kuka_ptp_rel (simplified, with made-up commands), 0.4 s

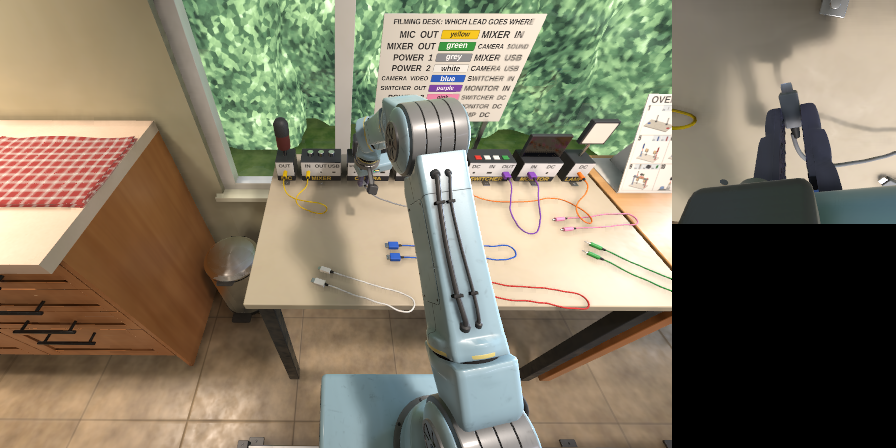R joints -11 49 -3 78 -6 48 -29, 702 107 882, 19 7 -98, 35 -94 0, 13. Torso joints 484. Base. Head 0 49. Camera 18 184 1469, 66 0 -75, 0 -100 0

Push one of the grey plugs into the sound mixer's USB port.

PTP_REL {A1 -12.62, A2 7.60, A3 -10.16, A4 -10.02, A5 3.23, A6 -2.85, A7 25.97}
GRIP(0.0)
